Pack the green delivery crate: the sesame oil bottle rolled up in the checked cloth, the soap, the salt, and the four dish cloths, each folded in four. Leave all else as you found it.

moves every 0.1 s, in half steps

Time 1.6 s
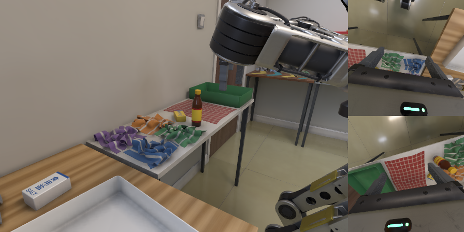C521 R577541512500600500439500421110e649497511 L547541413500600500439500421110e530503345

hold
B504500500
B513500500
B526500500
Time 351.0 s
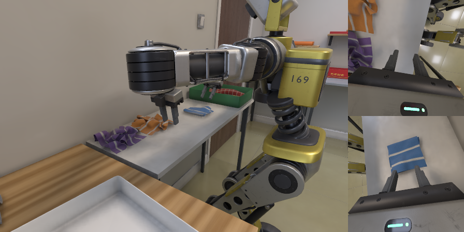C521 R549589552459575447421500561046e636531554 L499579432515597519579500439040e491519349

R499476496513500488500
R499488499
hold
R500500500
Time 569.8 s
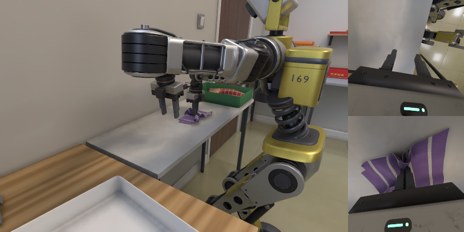C521 R531605519500600500560500580003e598556545 L499574435512598516579500439048e488512355

R500478500
R500476500
R501474501
R501474501500498500500
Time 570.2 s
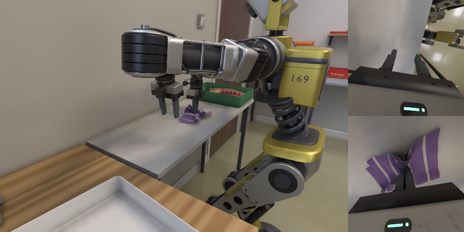C521 R531601519501600500559500580003e597554546 L499574435512598516579500439048e488512355

R501474501500496500500
R501472501500494500500
R501468501500494500500
R503466503500492500500e497474511
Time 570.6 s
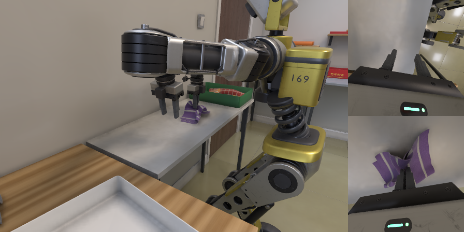C521 R531594519500600500556500583003e597551547 L499574435512598516579500439048e488512355

R503468503499490499500e498466515
R503474503499490499500e499472511
R501480501500492500500
R501488501
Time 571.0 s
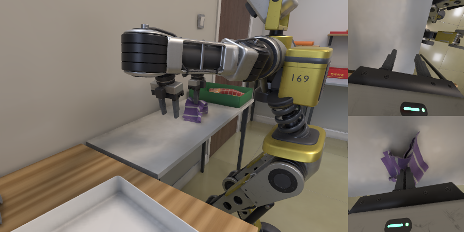C521 R532588520501600500551500586003e596546549 L499574435512598516579500439048e488512355

L500500500
R500500500
hold
hold
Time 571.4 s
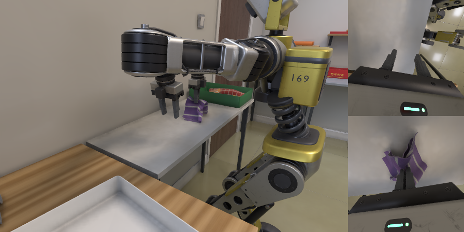C521 R532587520501600500550500586003e596545549 L499574435512598516579500439048e488512355

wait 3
R501490501500498500500 L498500494
R501480501500494500500e500478508 L495498488
R504466504500490500500e502462514 L494496481501500499500
R507460507500488500500e503456516 L493496477
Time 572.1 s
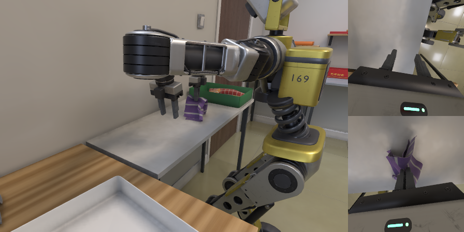C521 R532583520501600500547500588003e596541551 L498574433512598516579500439048e489513352

R506458510500486500500e508458515 L493496474
R508460512500484500500e511466512 L493496474
R509462513499482501500e509474508 L492496473
R510466515500480500500e512480508 L492498473500500500503
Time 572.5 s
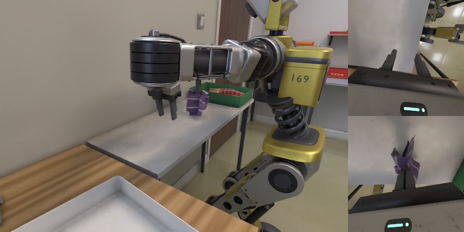C521 R534575523500600500536500593003e598534553 L497573428513598517579500439048e494515346

R512470516500478500500e516474509 L494498473
R513474521500478500500e521464511 L494498473
R516476524503474500500 L494498473
R518476527503470500500 L495498470500500500504
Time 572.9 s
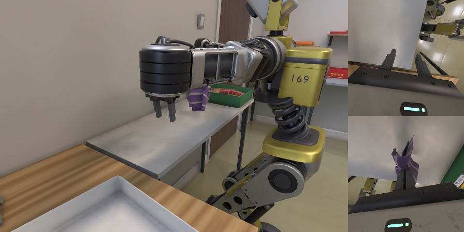C521 R537569527500600501520499598003e602528555 L495572422513598517579500439051e499518341

R521476530503468500500 L496498471499500501500
R522478534504466499500 L496498471
R522482537504464499500 L496498471
R522482537504464499500 L496498469500500500503
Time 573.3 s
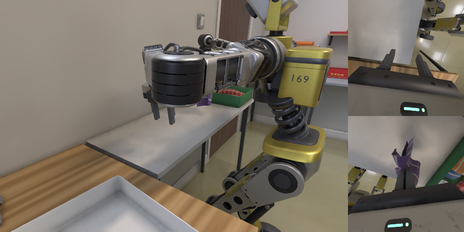C521 R542564534500600503494497600003e608525557 L494572415512598517579501439055e504521336

R525484537506466500500 L497498470499500501500
R525486537506466500500 L497498470
R523488538504466502500 L497498470
R523488538503466500500 L499498469499500499504
